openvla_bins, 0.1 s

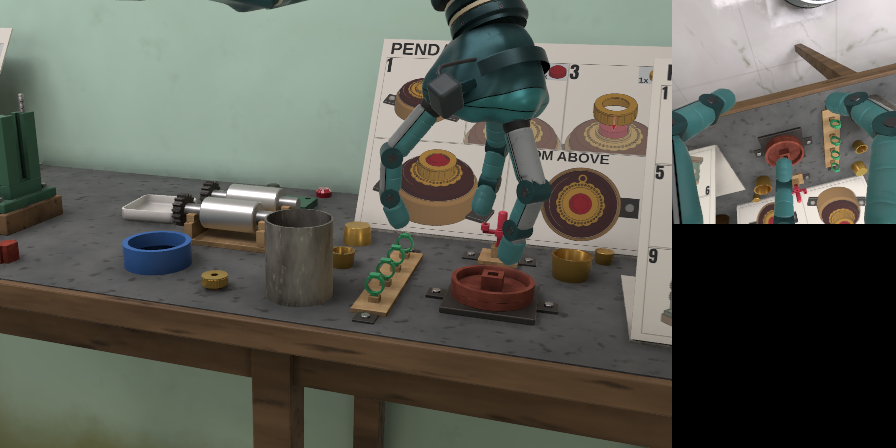R 107 -6 615, -10 91 40, -50 -39 77, 92, tips 0 -59 153, 45 26 153, -45 26 153. Base. Camera 317, 1 -96 -29

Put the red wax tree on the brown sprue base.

127 119 141 129 105 119 128 128 130 128 126 127 128 130 127 128 128 128 128
